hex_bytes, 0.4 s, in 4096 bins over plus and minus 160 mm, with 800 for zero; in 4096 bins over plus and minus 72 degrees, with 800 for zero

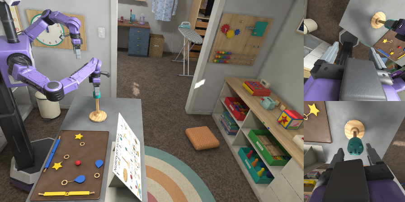R -319 740 1154, 0 100 0, -35 0 94, 70. L -486 539 1307, 0 100 0, 47 0 -88, 94. Base. Camera 992, 7 56 83, 99 -12 0

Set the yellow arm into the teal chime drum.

8157F63E7800800800407800800800800800800000800800800
